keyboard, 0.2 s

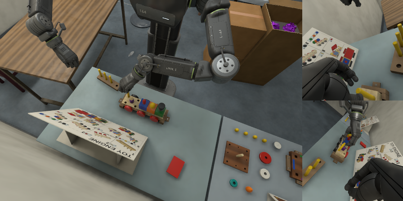R -325 594 486, 0 100 0, 80 0 -61, 0, tips 8 39 102, 18 40 105, 6 37 57, -8 34 51, -18 33 46. L -81 669 410, -3 100 -2, 92 4 39, 23, tips 12 -22 104, 20 -57 105, 5 -57 106, -8 -34 55, -18 -32 50. Base. Camera 801, 5 89 46, 100 -6 0

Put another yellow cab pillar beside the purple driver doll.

L> a17 f1 w17 z3 thumb 0 1 0
